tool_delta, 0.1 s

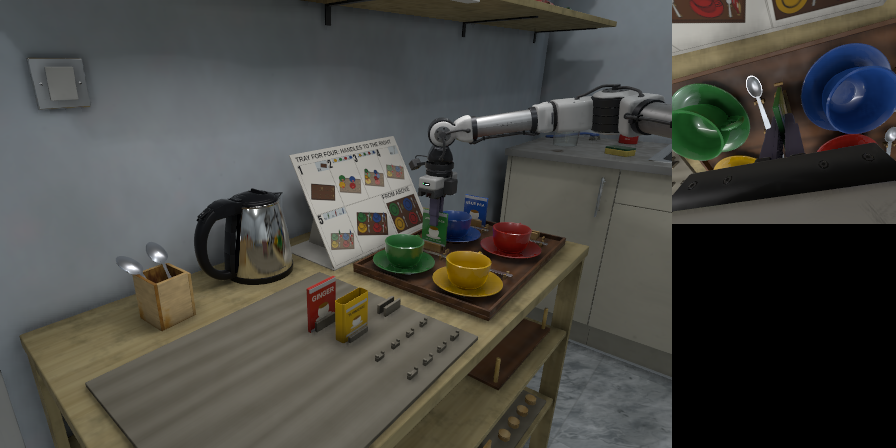R 252 369 1050, 0 100 0, 67 1 74, 5. Base. Camera 461, 0 34 94, 100 1 0

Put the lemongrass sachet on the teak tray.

R500500506500500500495 B500500500
